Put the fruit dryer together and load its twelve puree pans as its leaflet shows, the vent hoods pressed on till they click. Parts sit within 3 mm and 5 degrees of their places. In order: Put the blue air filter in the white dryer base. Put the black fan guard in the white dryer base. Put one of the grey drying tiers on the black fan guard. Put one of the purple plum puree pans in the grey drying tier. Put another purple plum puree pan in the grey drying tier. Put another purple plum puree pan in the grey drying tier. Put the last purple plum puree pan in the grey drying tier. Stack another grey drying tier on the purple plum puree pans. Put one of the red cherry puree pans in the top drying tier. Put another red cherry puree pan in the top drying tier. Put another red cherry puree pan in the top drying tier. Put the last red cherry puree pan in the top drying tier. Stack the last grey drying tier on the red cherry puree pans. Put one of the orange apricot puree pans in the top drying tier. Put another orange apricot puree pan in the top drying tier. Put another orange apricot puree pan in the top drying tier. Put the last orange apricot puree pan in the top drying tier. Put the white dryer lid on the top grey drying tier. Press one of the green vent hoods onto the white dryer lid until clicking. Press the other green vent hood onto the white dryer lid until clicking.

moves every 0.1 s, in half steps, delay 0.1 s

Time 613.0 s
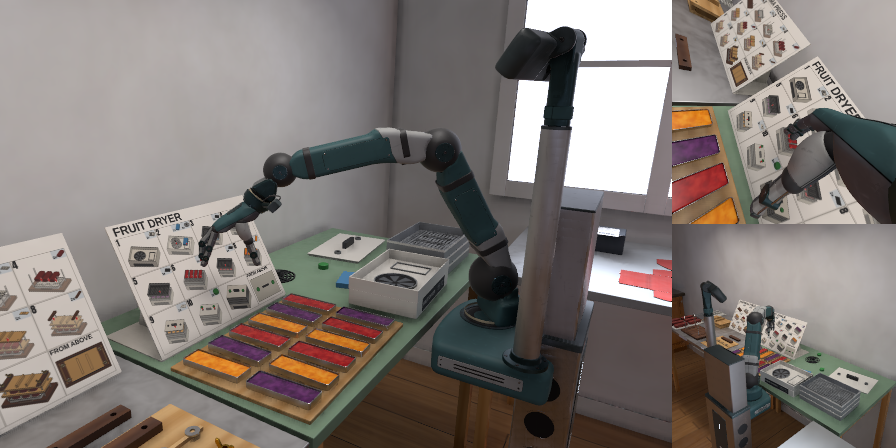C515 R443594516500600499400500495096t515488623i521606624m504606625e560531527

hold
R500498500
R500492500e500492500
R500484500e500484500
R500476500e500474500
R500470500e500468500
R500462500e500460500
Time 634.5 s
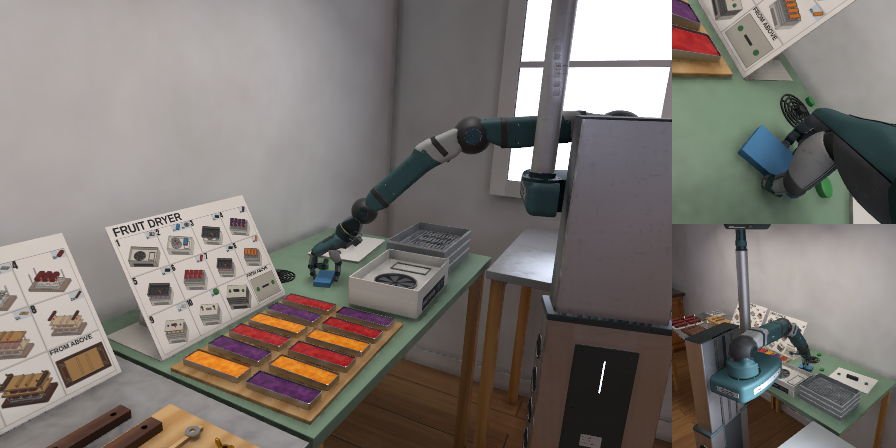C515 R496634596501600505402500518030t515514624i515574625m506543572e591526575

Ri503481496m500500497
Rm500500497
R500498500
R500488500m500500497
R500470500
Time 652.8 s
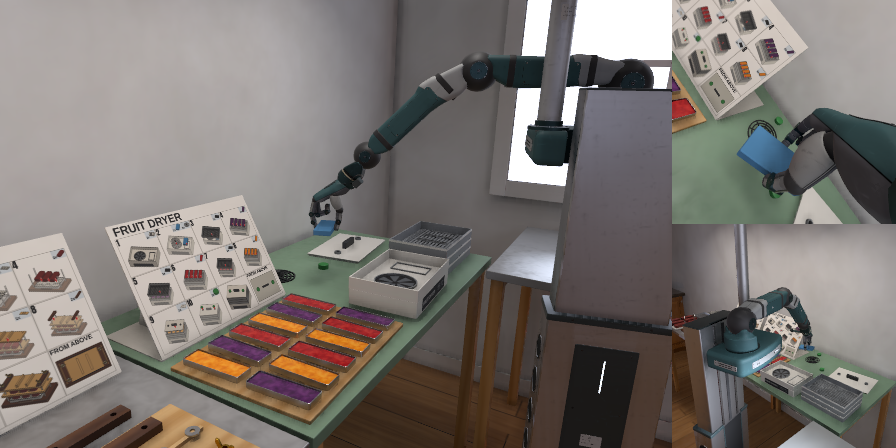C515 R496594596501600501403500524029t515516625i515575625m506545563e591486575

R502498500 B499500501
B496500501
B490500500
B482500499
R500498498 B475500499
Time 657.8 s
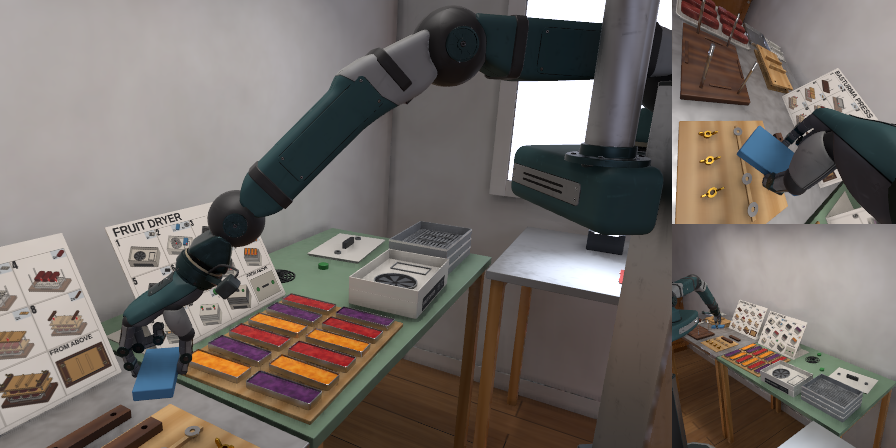C515 R441594401500600501401500484029t515516625i515575625m506545563e536486419

B565505585
R500500500 B566506586
B567506589
B567506588
B567506587
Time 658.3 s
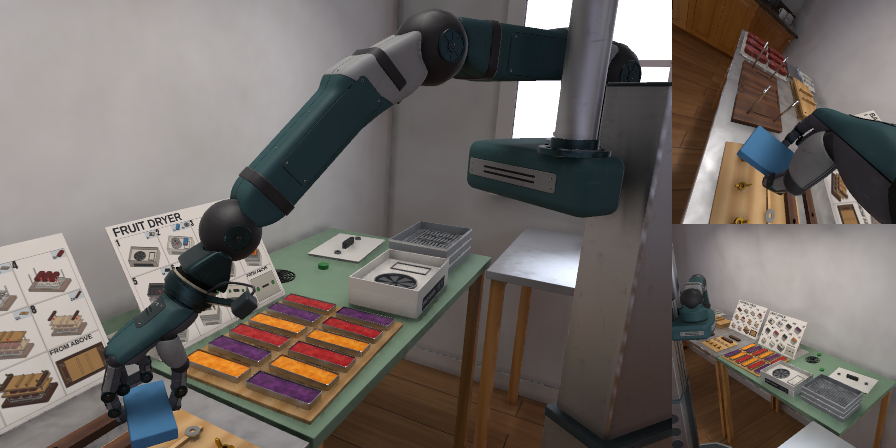C515 R446594379500600501411500454029t515516625i515575625m506545563e531486425

R500500500 B567506587
B566506586
B564506585
B562506582
B561505578
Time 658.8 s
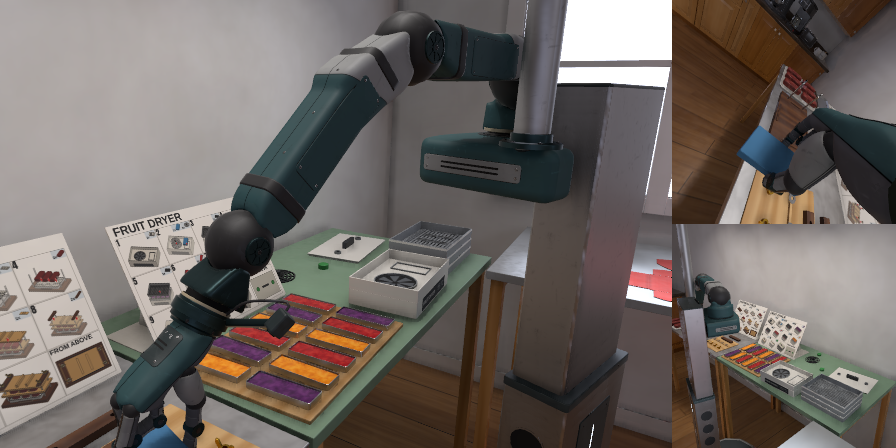C515 R456594360500600501427500431029t515516625i515575625m506545563e525486429

B558505574
B554504570
B550504566
B546503559
R500500500 B543503554
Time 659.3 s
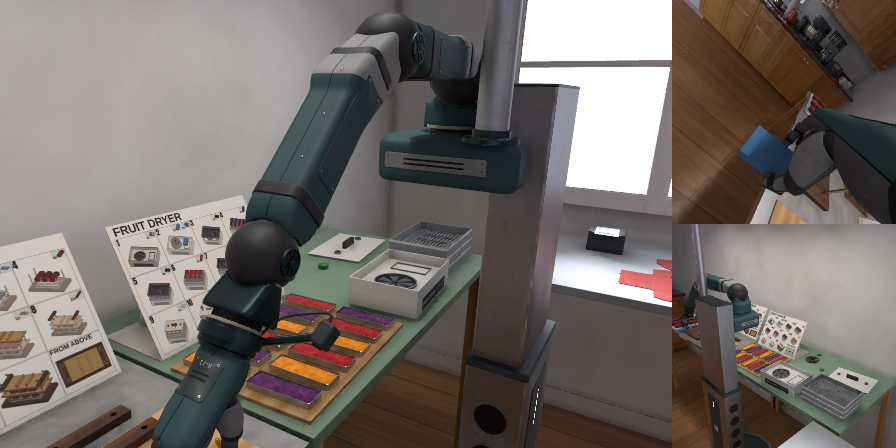C515 R472594345499600501451500413029t515516625i515575625m506545563e518486431

B538503547
B533502540
B527502531
R500498500 B522501524
B517501519
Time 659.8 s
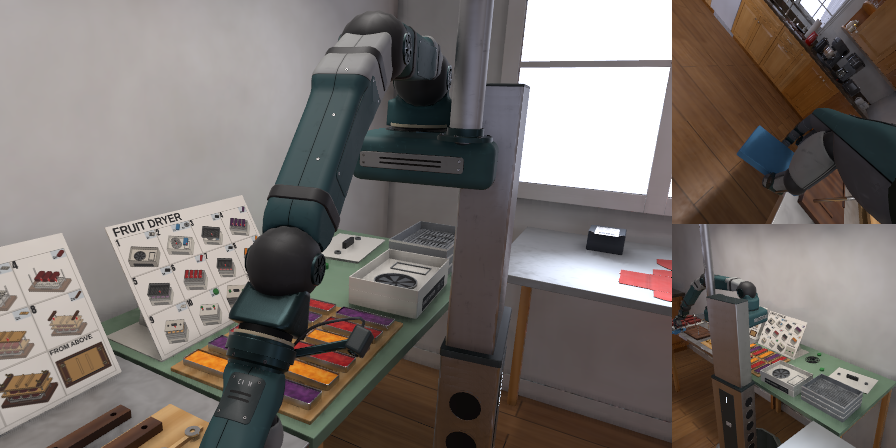C515 R482594338499600501465500406029t515516625i515575625m506545563e513486431

B512501512
R500500502 B506501506
hold
hold
hold
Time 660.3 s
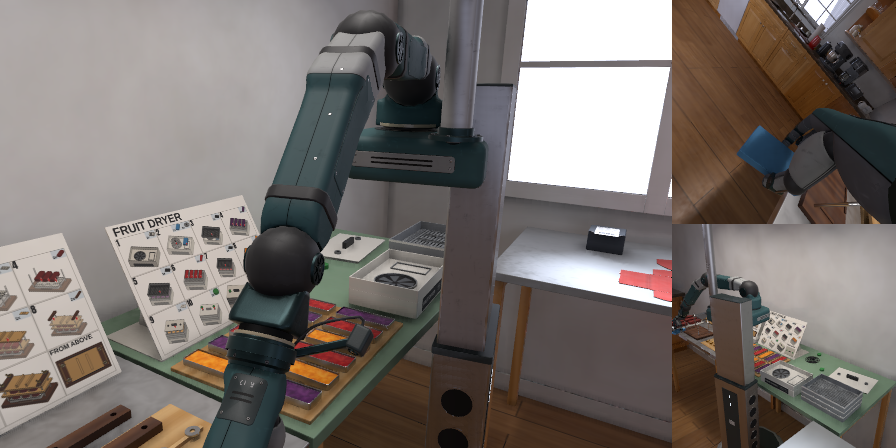C515 R482594339499600501468500405029t515516625i515575625m506545563e511485431

hold
hold
hold
hold
hold
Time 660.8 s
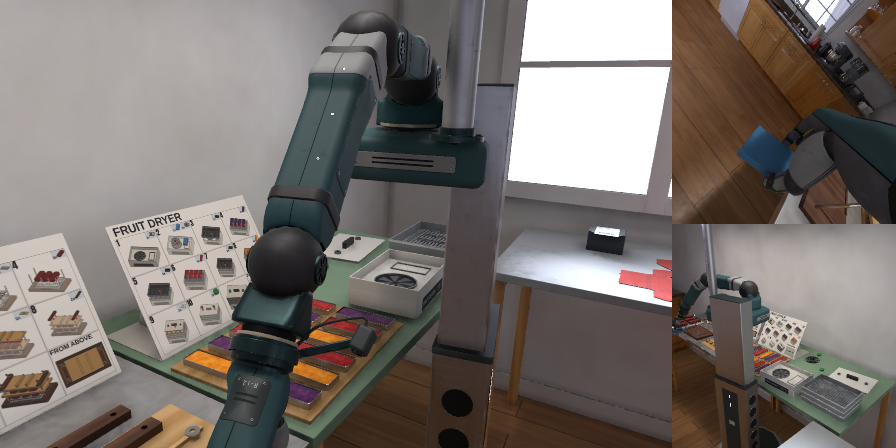C515 R483594338499600501468500405029t515516625i515575625m506545563e511485431

hold
R498498502 B500500500
R487494509500502500500
R472488517500506500500
R453480528500510500500
R438474540500512500500
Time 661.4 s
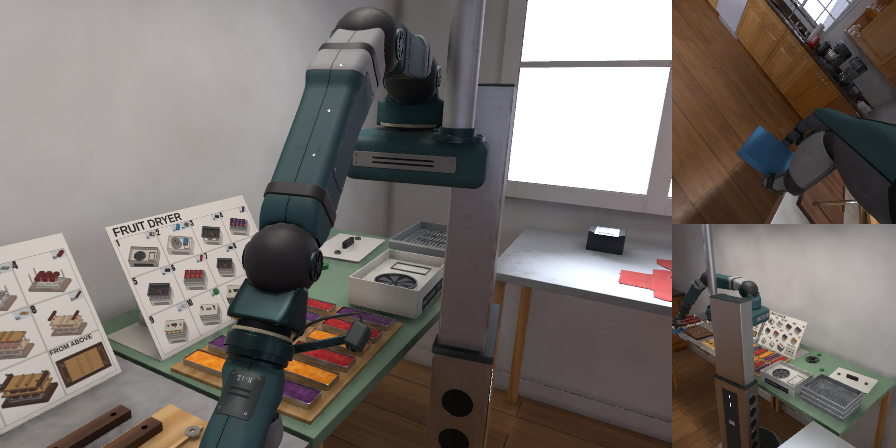C515 R480593340499600500467500406029t515516625i515575625m506545563e510484432

R423466551500516500500
R412462560500518500500
R409460566500520498500
R411458570500520498500
R413458574500518500500
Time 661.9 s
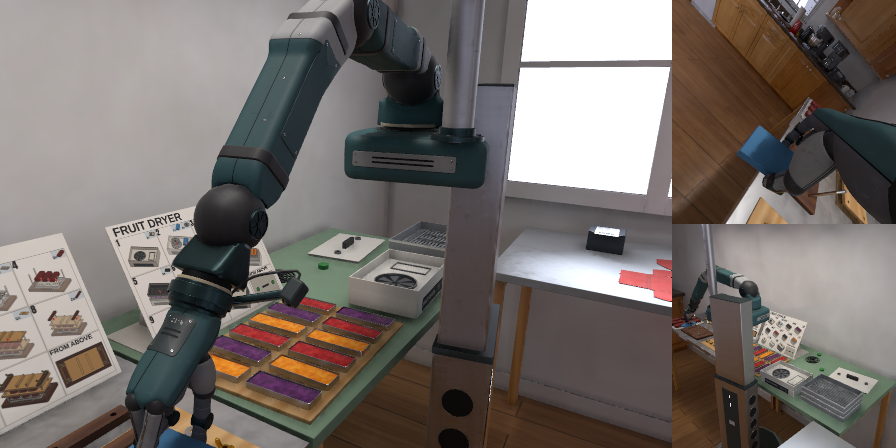C515 R461585352500600500454500411029t515516625i515575625m506545563e501473438

R414458576500518500500
R416458580500520500500
R418458583500520498500
R422458585500520498500
R425458587500518500500
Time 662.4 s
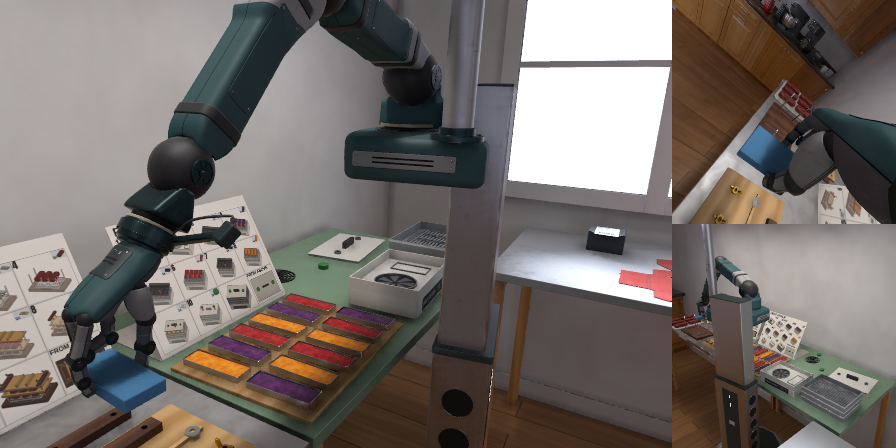C515 R442575369500600499441499420029t515516625i515575625m506545563e492460448

R427458590500518500500
R429456592500520500500
R433456594500520498500
R437456596500520498500
R442458601500520500500
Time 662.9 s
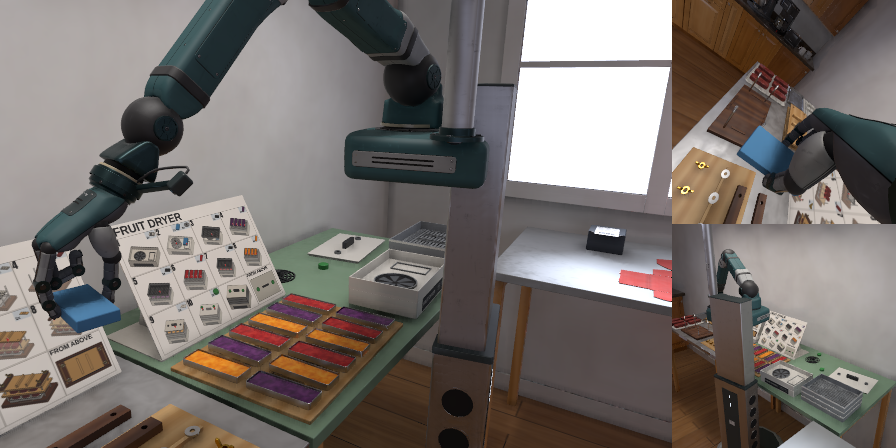C515 R422563393501600498426499432029t515516625i515575625m506545563e486450460

R446460603500520500500
R454468608500520498500
R461478613500522498500
R469488618500522500500
R477494620500522500500
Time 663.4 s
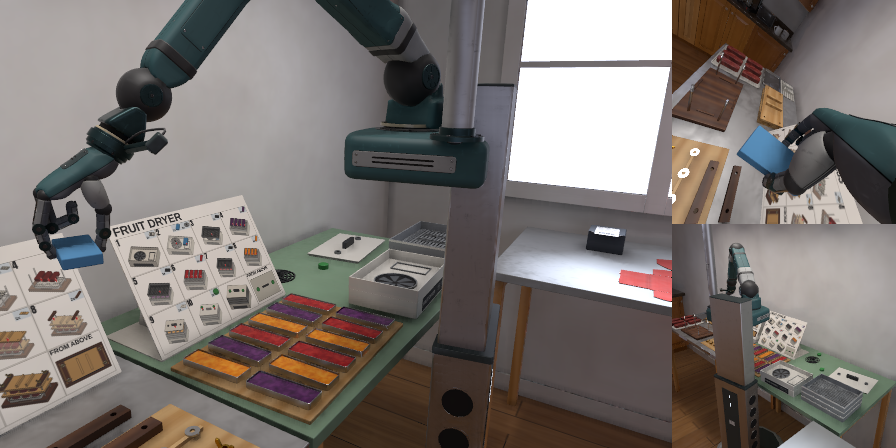C515 R409554419501600498415500447029t515516625i515575625m506545563e483440474

R484498623500522500500
R490500624500522500500
R496500624500522500500
R500500625500522498500
R506500623500522498500
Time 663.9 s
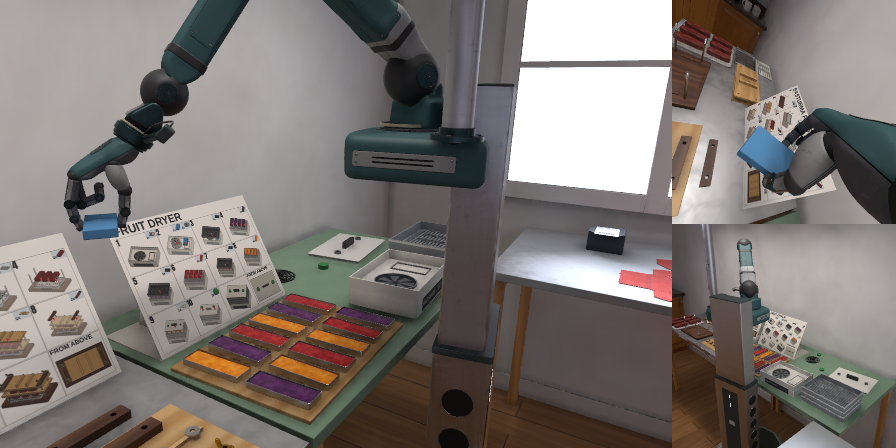C515 R405554446501600496407499463029t515516625i515575625m506545563e483434487

R511498622500524500500
R519500622500524500500
R522500623500524500500
R529500621500524500500
R533500620500526500500
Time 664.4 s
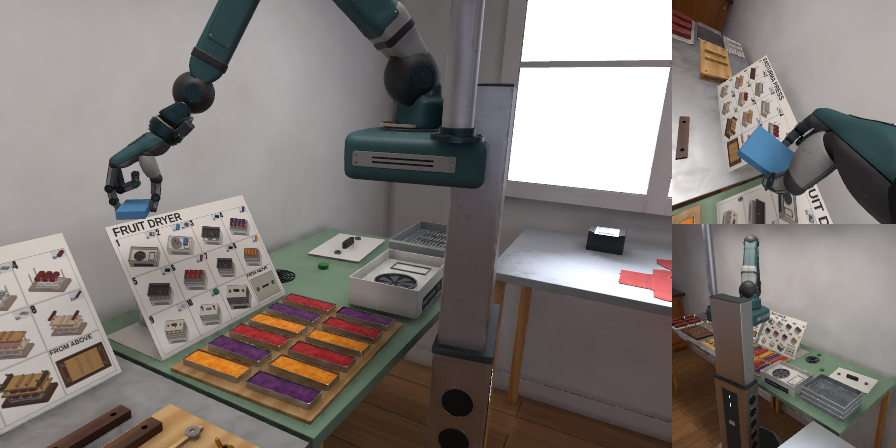C515 R409553479500600495401499485029t515516625i515575625m506545563e485428500

R539500618500526498500
R545500615500526498500
R553500614500526500500
R558500610500528500500
R564500607500528500500
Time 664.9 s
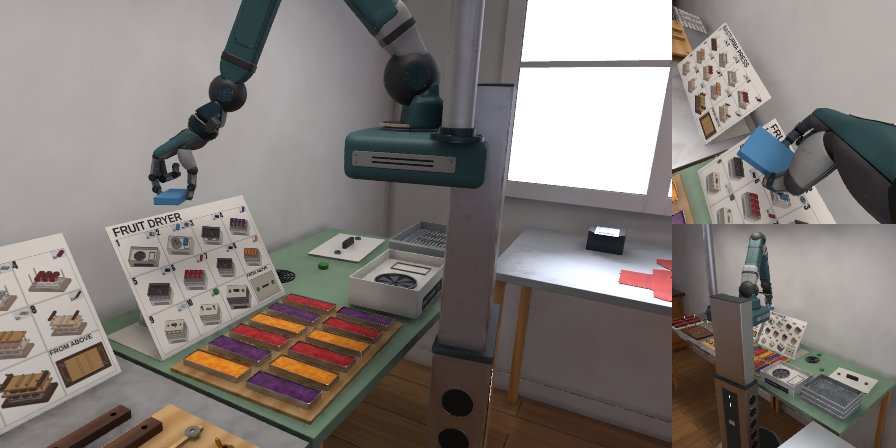C515 R419553507499600494400499508029t515516625i515575625m506545563e489423511

R569500603500528500500
R575500600500528500500
R579500598500530500500
R577500600500532500500
R570500605500534500500
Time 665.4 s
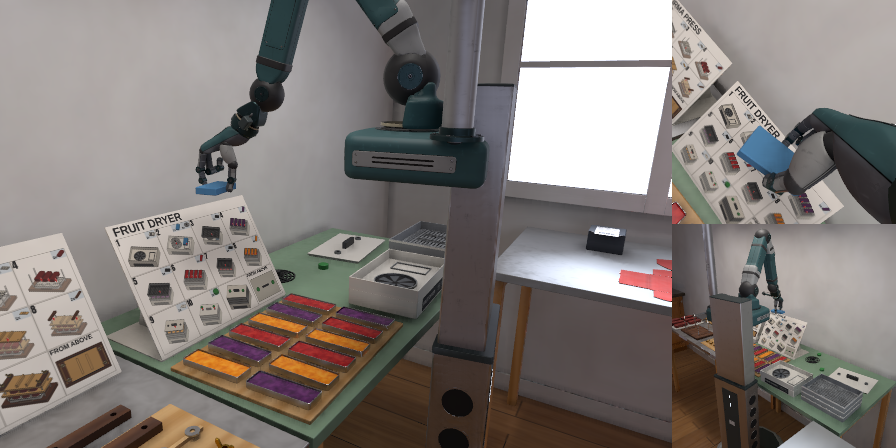C515 R436553532497600494405499532029t515516625i515575625m506545563e497419522

R562500610500536500500
R555500614500536500500
R555500614500536500500
R559500614500538500500
R568500611500538500500
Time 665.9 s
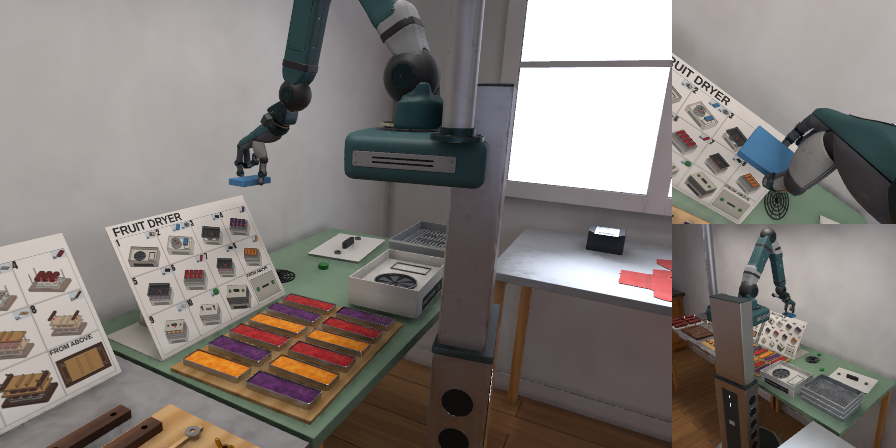C515 R451553558494600494420499560029t515516625i515575625m506545563e503418533

R574500606500536500500
R581500600500536500500
R585500597500536500500
R592500591500536500500
R596500586500536500500
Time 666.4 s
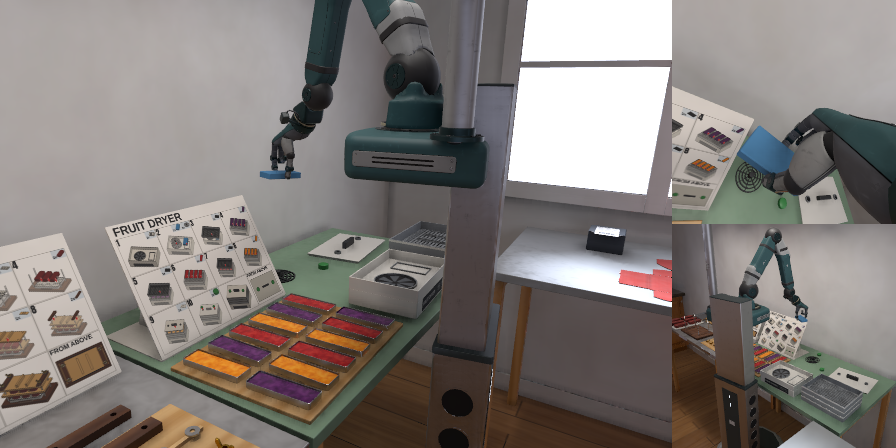C515 R468553582491599495443499582029t515516625i515575625m506545563e511418543

R601500580500536500500
R606500572502536502500
R610504565502538502500
R613512555500536500500
R613530539500534500500
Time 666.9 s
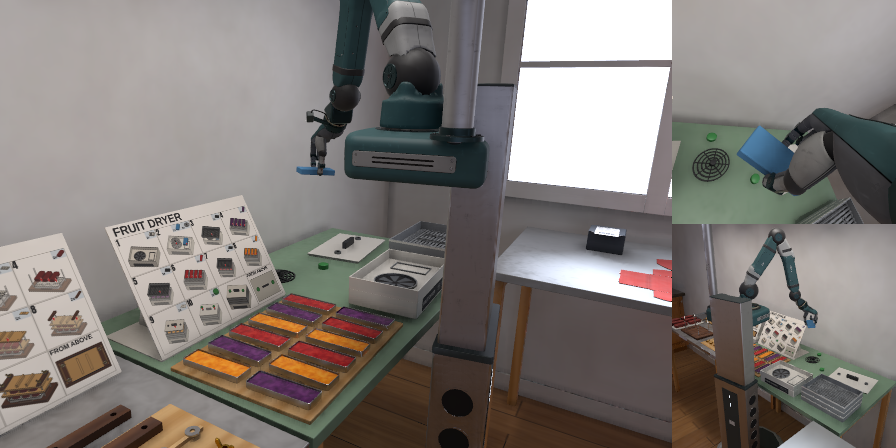C515 R492554601488599498472499596029t515516625i515575625m506545563e521418550

R610550525500532500500
R606566510500530500500
R602576500500528500500
R597580491502528500500
R596580485502528500500
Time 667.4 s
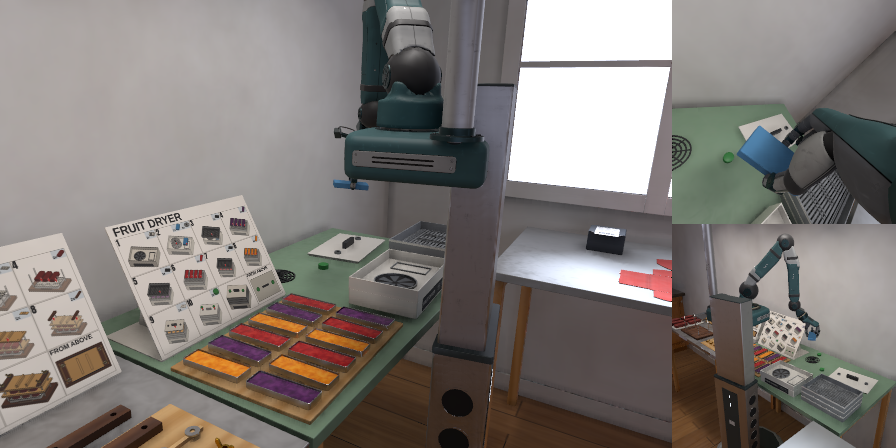C515 R517566606487599500500500600029t515516625i515575625m506545563e530427566

R592582479500528500500
R591582474500528500500
R589582472502528500500
R587582468502528500500
R582582464500528500500
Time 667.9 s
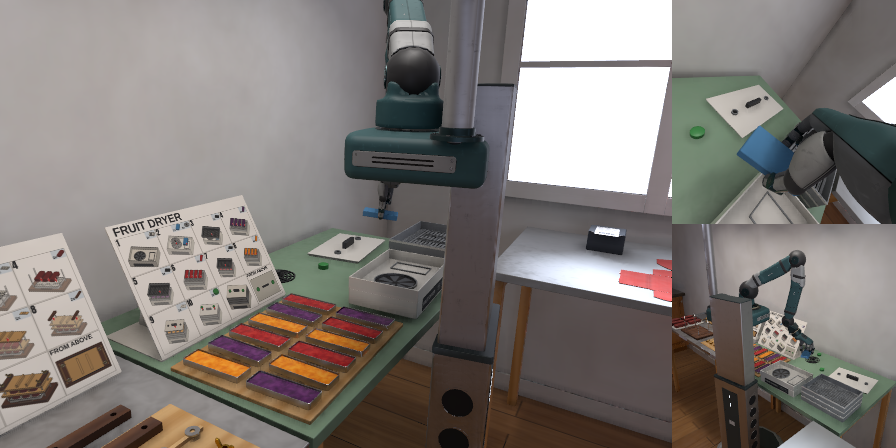C515 R537585602486599503522500598029t515516625i515575625m506545563e544448584

R574576463500526500500
R562566466500524500500
R549552471500520500500
R530532481
hold
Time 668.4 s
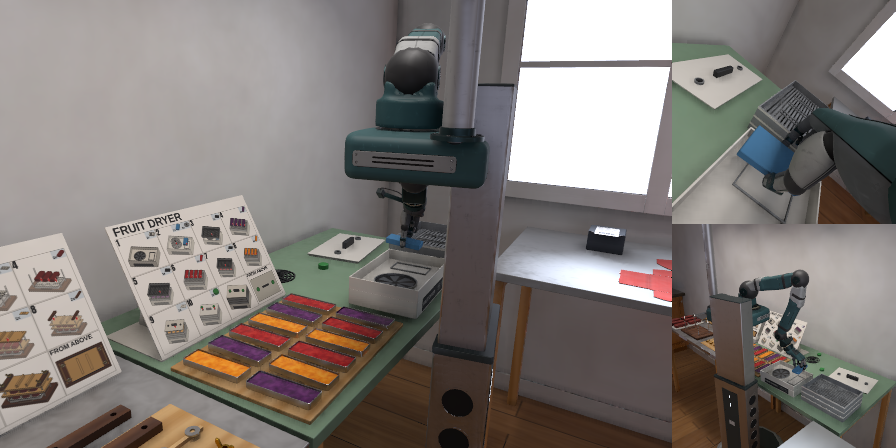C515 R556605593487599507545500589029t515516625i515575625m506545563e561470591

hold
hold
hold
R502500500
R502500500
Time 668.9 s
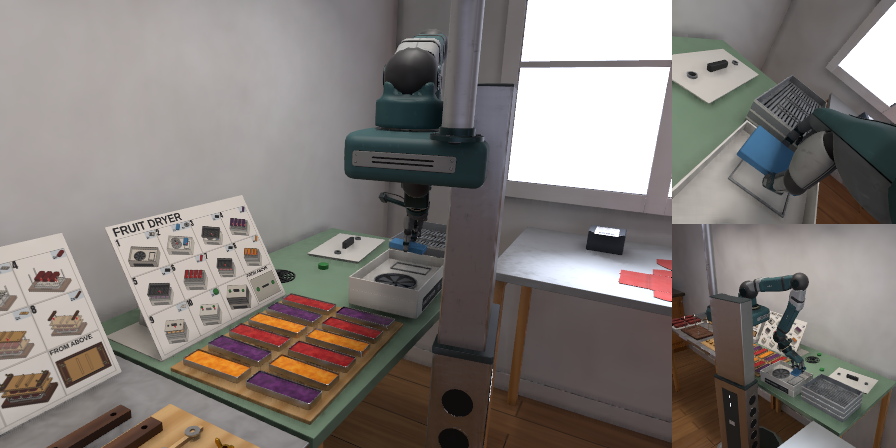C515 R558606592487599507546500589029t515516625i515575625m506545563e563472591

R502500500
hold
hold
R509510495500504500500
R515518489500508500500
R511514491
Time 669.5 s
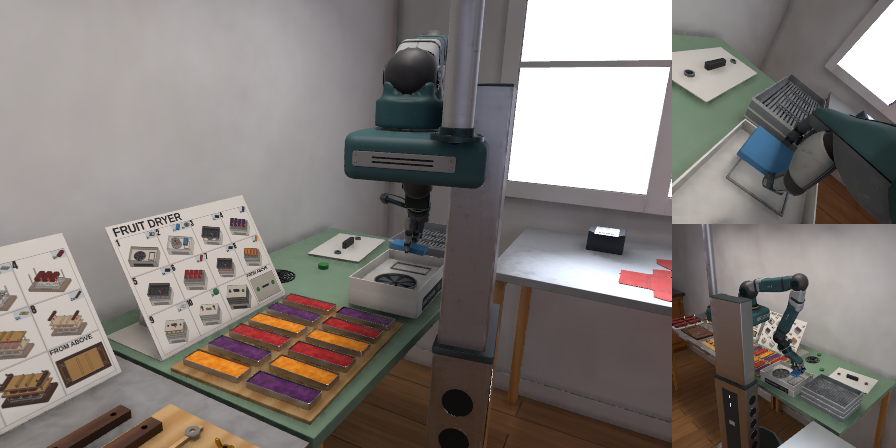C515 R559607592487599507548500588029t515516625i515575625m506545563e564473591

hold
R500500500
hold
hold
hold
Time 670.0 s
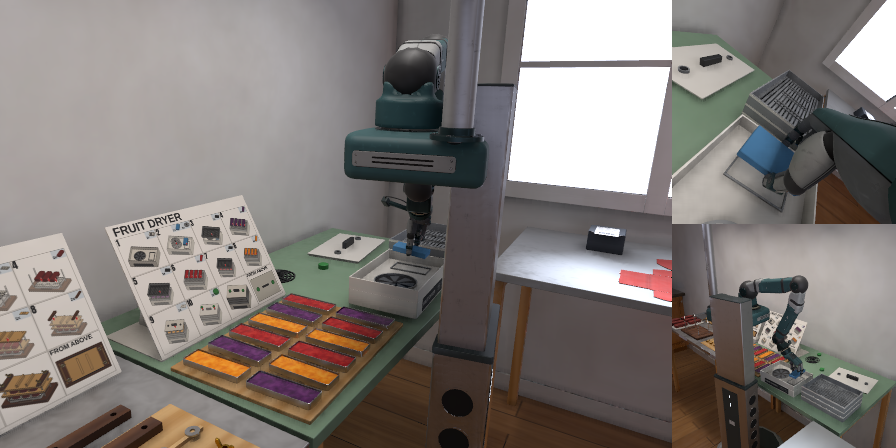C515 R560609591487599508549500587029t515516625i515575625m506545563e566475591

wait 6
R498500500500500500500
hold
hold
hold
R500506496502500500500
R499516492504500498500
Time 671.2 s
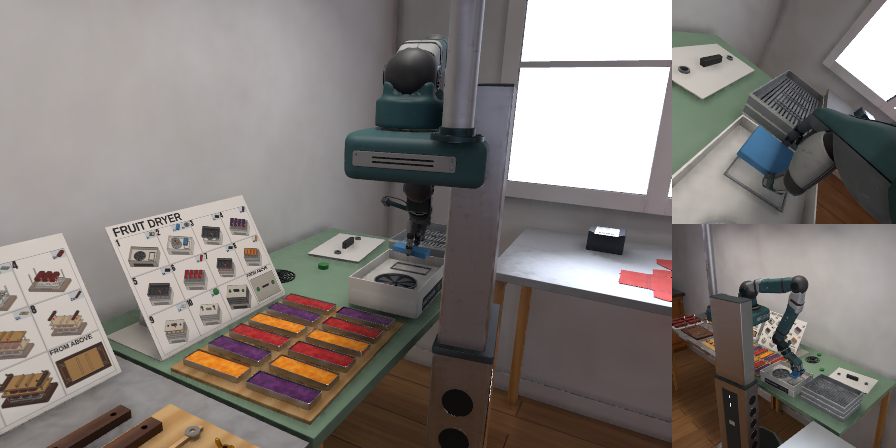C515 R560609591487599508549500587029t515516625i515575625m506545563e566475591

R499528490
R499536494
R500538496
R500534498
R500528500
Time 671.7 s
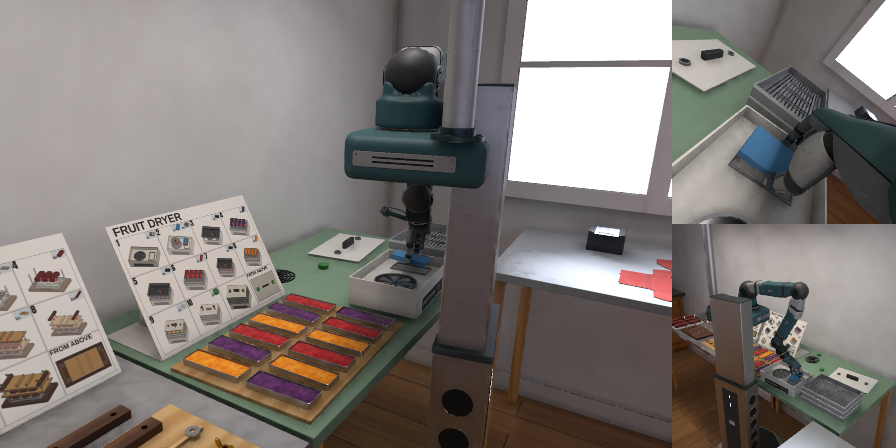C515 R560616590488599509549498587029t515516625i515575625m506545563e566484592

R500522500502500500500
R500518500
R500512500
R500510500500500500500
hold
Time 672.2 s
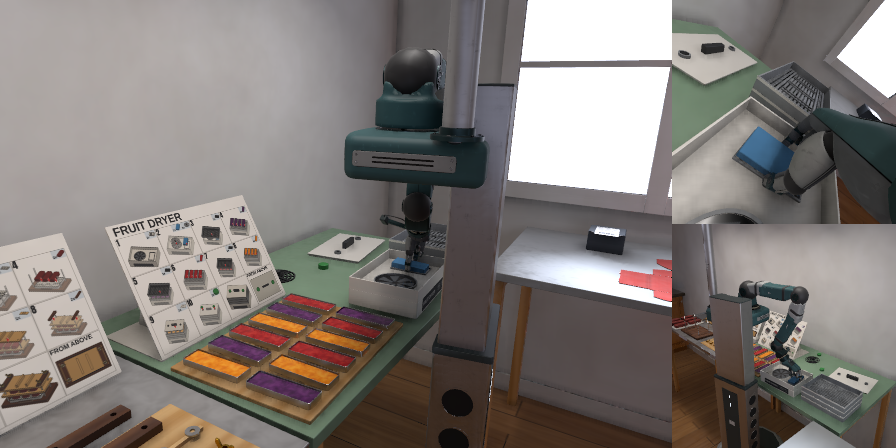C515 R560620589488599510549497587029t515516625i515575625m506545563e566489592

hold
hold
hold
R500504502
R500500502
R500496500
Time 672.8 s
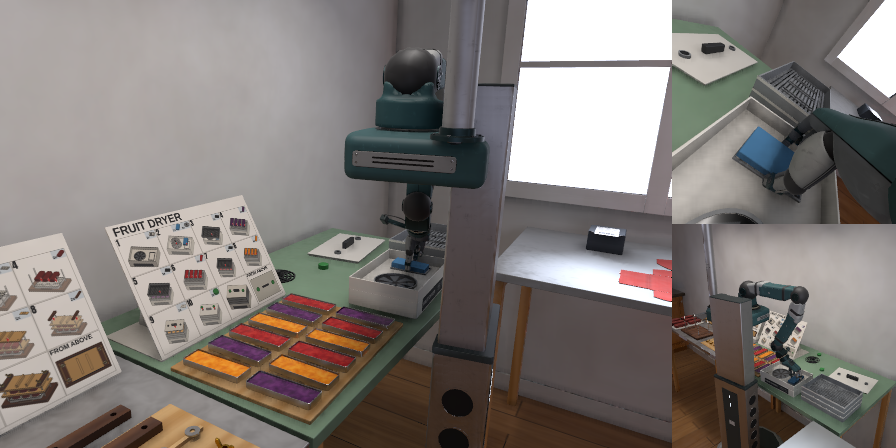C515 R559620589488599510549498587029t515516625i515575625m506545563e566489592

R502492500
hold
R500496500
hold
hold
